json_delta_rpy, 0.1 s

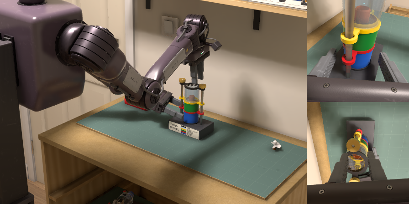R 648 -132 237, 10 -1 -99, -99 -13 -10, 33. L 646 -72 86, 35 -89 -31, -93 -36 0, 74. Base. Camera -756 -1175 910, 68 61 -40, 67 -74 0

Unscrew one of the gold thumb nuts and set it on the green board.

{"right": {"position": {"x": 2.1, "y": 17.4, "z": 0.0}, "rotation": {"roll": 0.0, "pitch": 1.2, "yaw": -1.9}}, "left": {"position": {"x": 3.3, "y": -8.0, "z": -2.3}}}
